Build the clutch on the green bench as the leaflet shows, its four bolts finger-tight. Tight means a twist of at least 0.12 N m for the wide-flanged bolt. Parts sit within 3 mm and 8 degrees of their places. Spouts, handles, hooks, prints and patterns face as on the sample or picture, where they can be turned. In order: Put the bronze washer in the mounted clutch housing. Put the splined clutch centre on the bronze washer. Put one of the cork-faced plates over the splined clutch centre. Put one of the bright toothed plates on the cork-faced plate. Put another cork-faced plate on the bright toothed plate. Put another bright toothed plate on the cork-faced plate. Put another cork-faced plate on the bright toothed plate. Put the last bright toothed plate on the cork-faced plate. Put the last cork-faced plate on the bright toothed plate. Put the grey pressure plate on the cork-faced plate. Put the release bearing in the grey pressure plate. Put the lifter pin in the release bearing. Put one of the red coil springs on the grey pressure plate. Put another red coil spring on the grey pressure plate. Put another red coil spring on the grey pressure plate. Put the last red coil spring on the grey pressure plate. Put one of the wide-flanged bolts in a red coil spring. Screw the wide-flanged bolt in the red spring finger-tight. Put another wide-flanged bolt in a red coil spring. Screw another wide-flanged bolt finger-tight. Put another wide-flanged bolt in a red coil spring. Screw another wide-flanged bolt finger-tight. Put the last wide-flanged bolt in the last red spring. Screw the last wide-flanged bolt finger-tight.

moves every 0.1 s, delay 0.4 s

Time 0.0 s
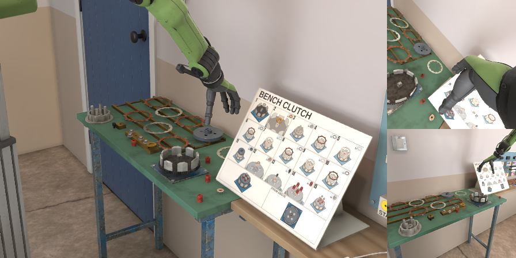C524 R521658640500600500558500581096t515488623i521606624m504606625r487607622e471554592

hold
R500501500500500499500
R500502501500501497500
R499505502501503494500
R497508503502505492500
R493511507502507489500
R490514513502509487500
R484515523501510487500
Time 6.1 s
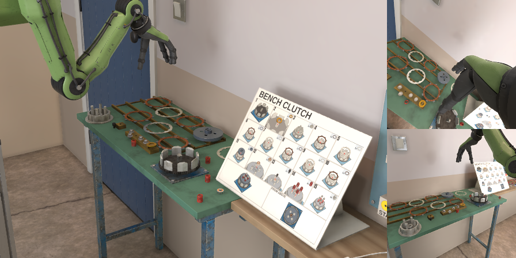C524 R470636694500600500575500566096t515488623i521606624m504606625r487607622e411634644

R500522500e500522500
R500522500e500522500
R500521500e500522500
R500520500e501521501
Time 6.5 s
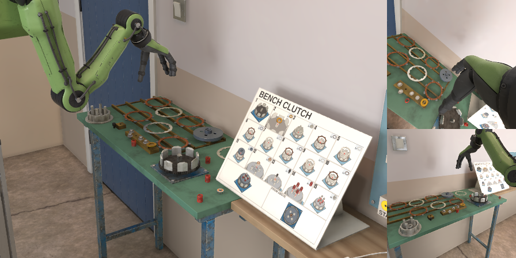C524 R470646694500600500575500566096t515488623i521606624m504606625r487607622e410644643

R500520500e501521500
R500521500e500521500
R500521500e500521500
R500521500e500521500
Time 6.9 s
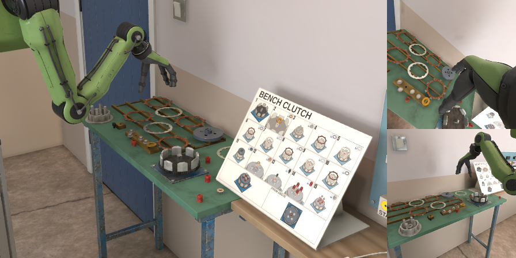C524 R470655694500600500575500566096t515488623i521606624m504606625r487607622e410653643

R500521500e500521500
R500521500e500521500
R500521500e500521500
R500519500e501521501
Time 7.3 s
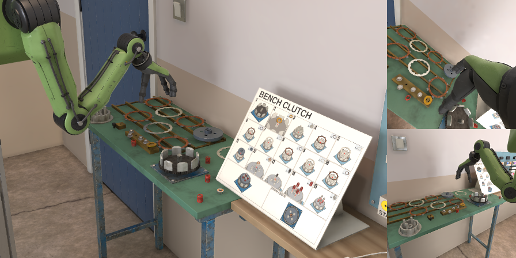C524 R470664694500600500575500566096t515488623i521606624m504606625r487607622e410662643

R500516500e503520503
R500510500e504516503
R500505500
hold
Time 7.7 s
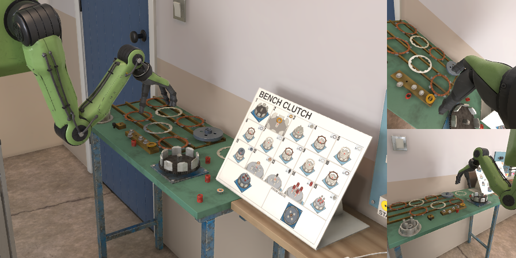C524 R470673694500600500575500566096t515488623i521606624m504606625r487607622e410671643

hold
hold
hold
hold
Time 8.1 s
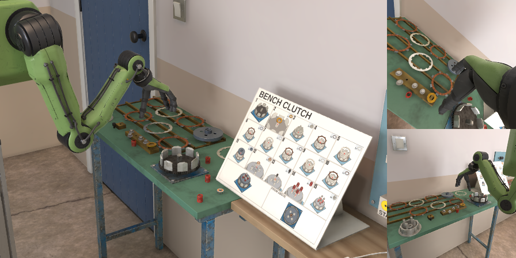C524 R470677694500600500575500566096t515488623i521606624m504606625r487607622e411677644

Rr500499500
Ri501500500m501500500r500482501
Ri502500500r501452490
Ri502500500m502500500r502438461
Rr502458450
Rr502485463
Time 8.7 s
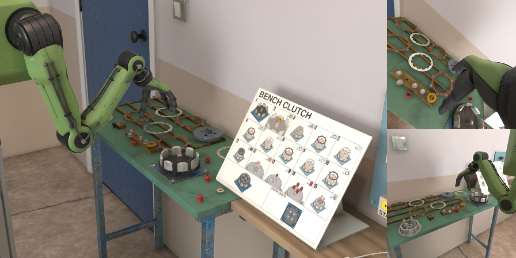C524 R470677694500600500575500566096t515488623i521606624m504606625r487606622e411677644

Rr501498481
Rr500500492
Rt500503501i500494501m500497500
R499505500t500511501i500485501m500488500
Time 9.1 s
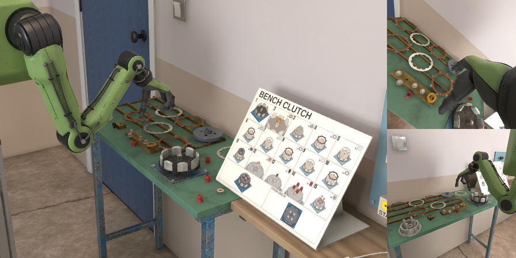C524 R470677694500600500575500566096t515488623i523606624m506606625r489541586e411677644

R498511500t500512501i501486501m500488500
R496522499t500512500i501489500m500488500
R494532498500499500500t500511500i500489500m500488500
R493537498t500513500i500489500m500488500
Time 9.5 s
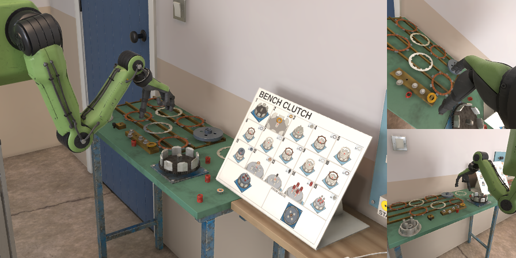C524 R470677694500600500575500566096t515488623i523604625m506606625r490540567e411677644

R493537498t500513500i500495500m500488500
R494529499t500504500i500495500m500495500
R496519499t500503500m500496500
R498508500i500498500
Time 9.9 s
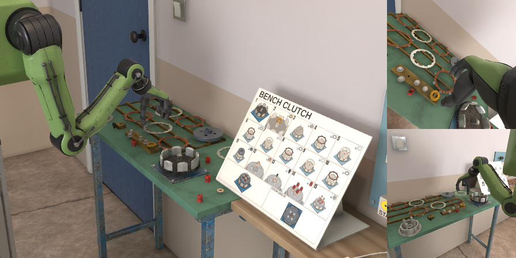C524 R469686694499600500575500566069t515504624i524586626m506589625r490541566e405679640

Rt501512498i499494499m500493498r500500498
R500500500t500501500i500499500m500499500r500500499
Rt500499500i500501500
Rr500500501
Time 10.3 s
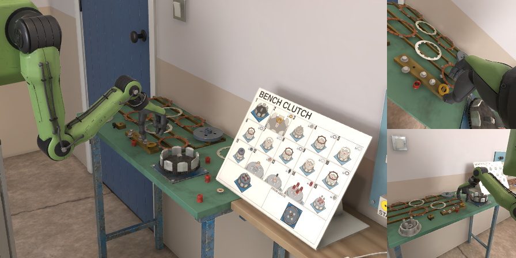C524 R466698693499600500575500567050t515514624i524578626m506579625r490541566e398680635

R500504500
R500509500
R500513500
R500514500
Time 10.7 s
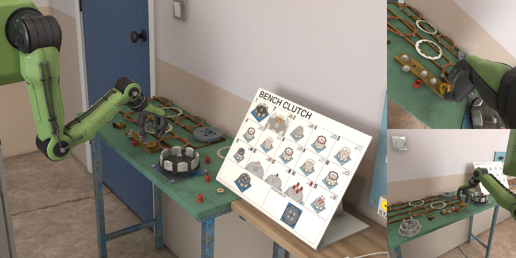C524 R466698693499600500575500567043t515518624i523576625m506576625r490541565e397680635

R500513499
R500510499
R501505500
R500502500
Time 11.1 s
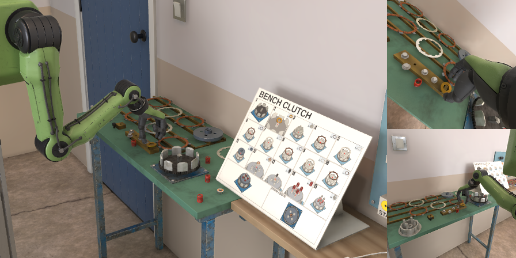C524 R466702693500600500575500566045t515517624i524577625m506577625r490541566e396680634

hold
hold
Rt500504500i500497500m500497500
Rt500511500i500489500m500489500
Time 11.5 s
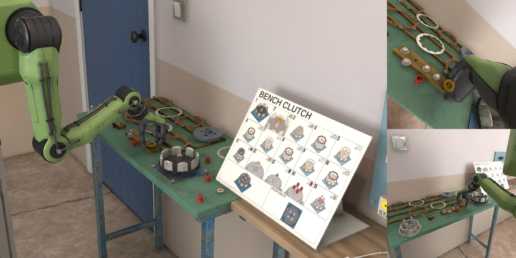C524 R466706693500600500575500566045t515517624i524577625m506577625r490541566e395680633

Rt500504500i500498500m500498500
Ri500498500m500498500
Rt500499500i500499500m500499500
Rt500505499i500495499m500495499r500500499
Rt500509499i500494499m500494499r500500497
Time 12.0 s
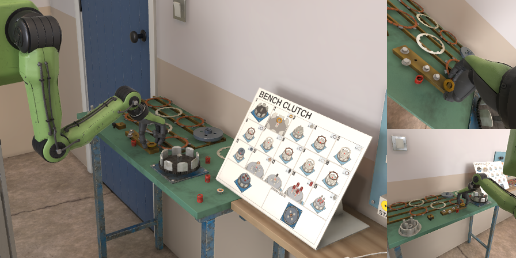C524 R466706693500600500575500566037t515521624i524573626m506573626r490541566e395680633

Rt500499500i500499500m500499500r500499500
Rt500503500i500498500m500499500r500500501
Rt501507499i499496499m500497499r500500499
Rt501510498r500500497
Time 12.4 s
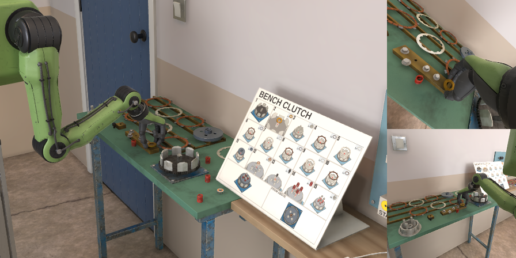C524 R466706693500600500575500566032t515522624i524569625m506569625r490541566e395680633

Rt501509498i499496499r500500497
Rt501510498i500494499m500496499r500500497
Rt501509498r500500497
hold
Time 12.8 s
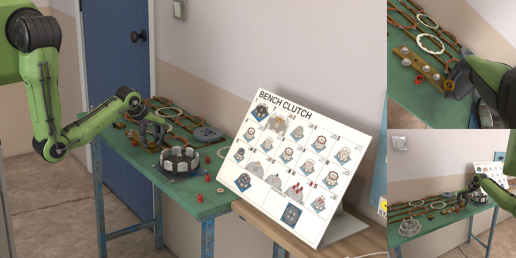C524 R466706693500600500575500566030t515524624i524568625m506568625r490540565e395680633

Ri499494499r500501497
R500498500
R500494500
R501489500r500501498
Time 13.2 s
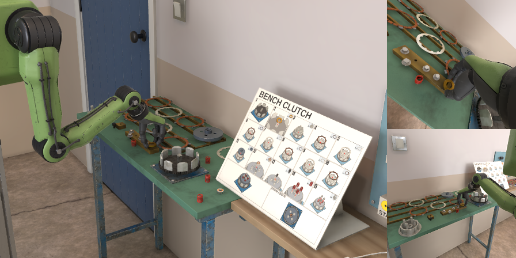C524 R466706693500600500575500566028t515525624i524568625m506567625r490540561e395680633

R501484498500501500500t500506499m500497499
R506477492500504500500t500507499i499495499m500496499
R511473484500508500500t501508499r500501499
R517477477500513500500t501509498
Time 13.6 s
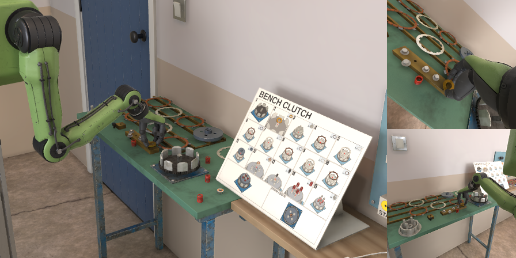C524 R466705693500600500575500566022t516529623i524566625m506565624r490541558e395680633

R520485472500516500500t501508498m500497500
R521493469500517500500t501506498m500498500
R521497469499518501500t501502500i500498500m500500501r500500501
R521499469499518501500r500499503
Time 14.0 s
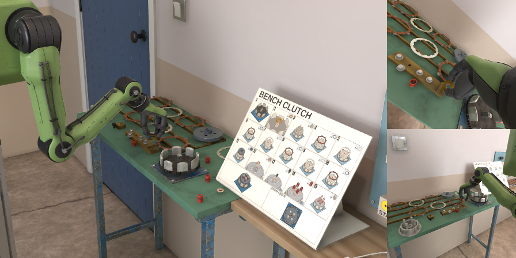C524 R469696689500600500579500562020t515529624i523564625m506563624r490542556e400680632

R521499470500518500500i500499500
R521500471500517500500t500501500r500499503
R520501471500517500500r500499503
R520503472500517500500r500499503
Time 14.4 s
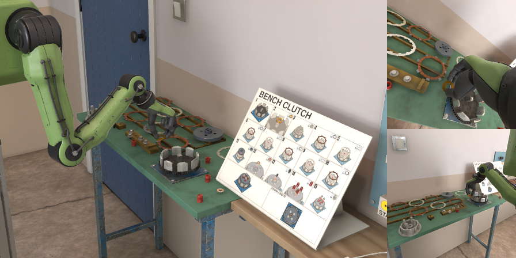C524 R477692677499600500591501541020t515529624i523564625m506563625r490543556e410679621

R518506474499516500500i500498500m500499500r500499503
R513508481499511500500
R506508490r500500502
R502505496500501500500
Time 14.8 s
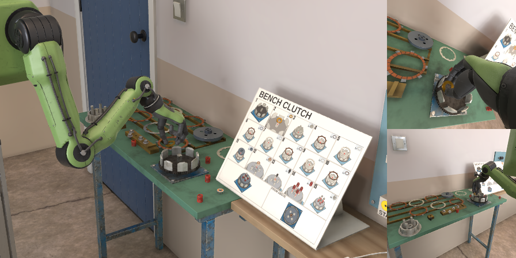C524 R486692665499600501599501516021t515528624i524564625m506564625r490541560e418675610

hold
Rr500500501
R500500500
R500500500500500500500
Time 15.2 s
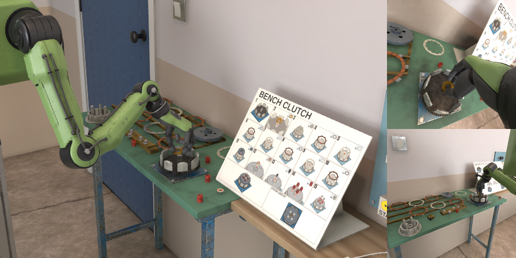C524 R491695657498600500600502500021t515528624i524564626m506563626r490541563e422673604

R501500500500505503500
R503500499500510506500
R504500499500513507500
R504501499500513507500
R502502500500508504500
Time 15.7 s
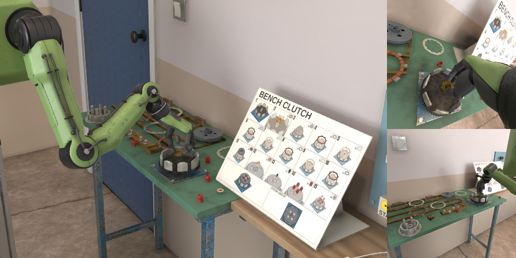C524 R491695657498600500600502499021t515528624i524564626m506563626r490541564e422673604

R501503500
R500505500500500500500
R500507500500499500500
R500507500500498500500
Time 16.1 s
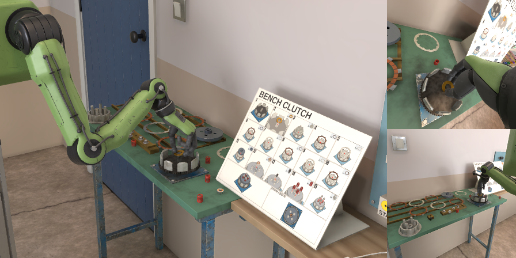C524 R492696657488599502598512482021t515528624i524564626m506563626r490541564e426672609

R500507500
R499507500500498500500
R500508500
R501507500500499500500t500501500i500503500m500503500r500500502
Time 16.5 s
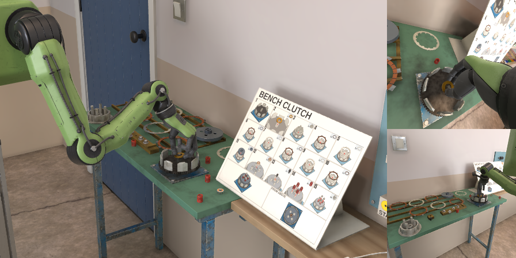C524 R492698657488599502598512482021t515528624i524564626m506563626r490541564e426673610

R501505500500499500500i500503500
R500503500t500502500
hold
hold
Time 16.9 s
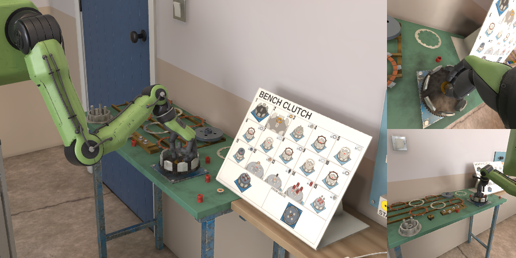C524 R492701657488599502598512484021t515527625i524563626m506563626r490541565e424673609

R499501500500496498500t500498499i500504500m500504500
R498502500500492496500t501492499i500509500m500509500
R497503500500490495500t501491499
R497503501500488494500t500494500
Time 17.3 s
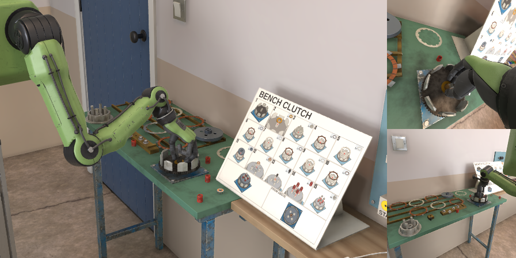C524 R492702657488599502598512485024t515527625i524566626m506566626r490541566e424673609

R497504501500488494500
R497504501500490495500t500500501
R498504501500494497500t500501500
Rt500501500
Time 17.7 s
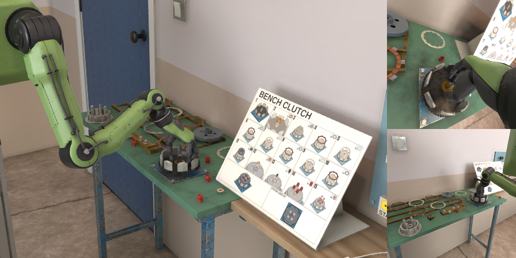C524 R492703657493600501600507497039t515519624i524574626m506574626r490541566e421673606

hold
hold
hold
R500498499500502501500t501491500i500509500m501510500
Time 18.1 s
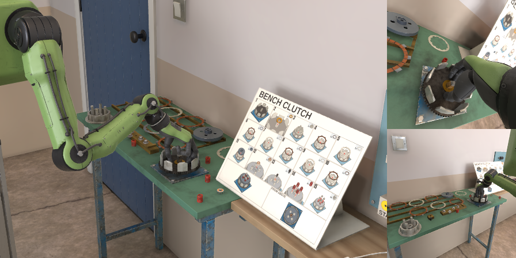C524 R491704657501600500600499509041t515519624i524575626m506574625r490541566e418673602

R499491500t501480500i500520499m501521499
R498479505t500474500i500526499m500527499
R494471511500499500500t500477498i500520499m500523499
R488474521500493500500i500509500m500516500
R482481530500486500500t500490497i500504499m500505500
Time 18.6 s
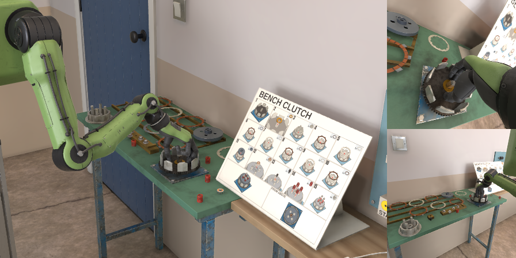C524 R491703657500600500600500508051t515514624i524580626m507580626r490541566e418673602

R480489534500483500500t500497499
R480495534500482500500t500500501m500498500
R480499534500482500500
R479500534500482500500
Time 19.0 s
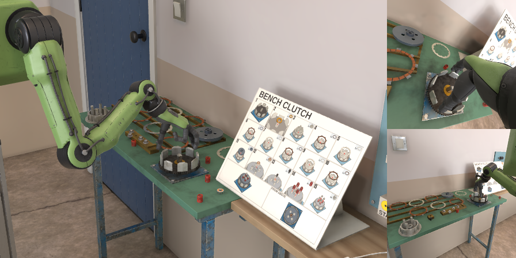C524 R487693663500600500599500514096t515489623i524604625m507608625r490541566e419674607

R479500535500482500500
R479500535500482500500
R479500534500483501500
R481500532500484501500
